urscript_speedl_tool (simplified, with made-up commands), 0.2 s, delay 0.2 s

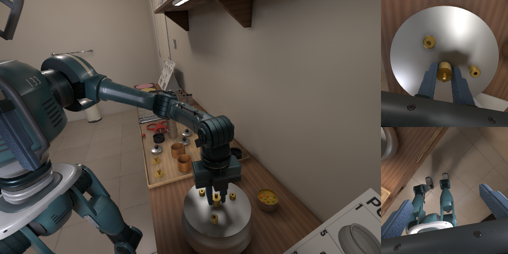R -221 120 109, 0 100 0, -31 0 -95, 110. L 38 403 328, 0 100 1, 99 0 16, 24. Base. Camera 1364, -4 48 88, 100 8 0

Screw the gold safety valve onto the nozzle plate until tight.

right: speedl(in_tool([0.000, 0.000, 0.000, 0.00, 0.00, 0.00]), a=5)
right: rq_move(0)
left: speedl(in_tool([0.000, 0.000, 0.020, 0.00, -0.04, 1.99]), a=5)
left: rq_move(255)
set_base([0.000, 0.000, 0.00])
